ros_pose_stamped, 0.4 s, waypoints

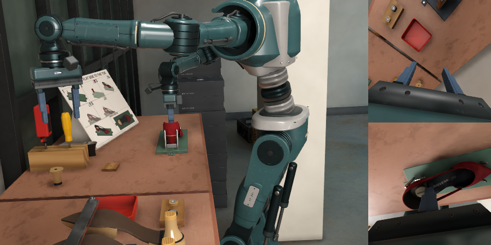R 371 53 94, -1 5 -100, 41 -91 -5, 0. L 339 687 279, 1 0 -100, 60 80 1, 65. Base. Camera -373 1472 503, 42 -87 -25, -90 -42 -5
right_pose: {position: {x: 0.3706, y: 0.0532, z: 0.0939}, orientation: {x: -0.977, y: -0.212, z: -0.001, w: 0.025}}
right_gripper: {position: 0.0000}
left_pose: {position: {x: 0.3393, y: 0.6872, z: 0.2795}, orientation: {x: 0.318, y: 0.948, z: 0.002, w: 0.007}}
left_gripper: {position: 0.0648}
base: {forward: 0.0000, left: 0.0000, turn_left: 0.000}

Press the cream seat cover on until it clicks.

right_pose: {position: {x: 0.3721, y: 0.0498, z: 0.0838}, orientation: {x: -0.977, y: -0.212, z: -0.004, w: -0.001}}
right_gripper: {position: 0.0003}
left_pose: {position: {x: 0.3382, y: 0.6867, z: 0.2794}, orientation: {x: 0.318, y: 0.948, z: 0.006, w: 0.008}}
base: {forward: 0.0008, left: 0.0001, turn_left: 0.001}
